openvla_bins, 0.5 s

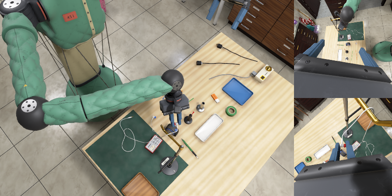R 124 105 1007, 13 82 56, -95 27 -17, 19. L 276 -284 869, -40 86 31, -56 -50 66, 110. Camera 1292, 4 -44 -90

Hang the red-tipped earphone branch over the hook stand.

114 152 155 116 132 127 1 128 127 128 128 128 128 255
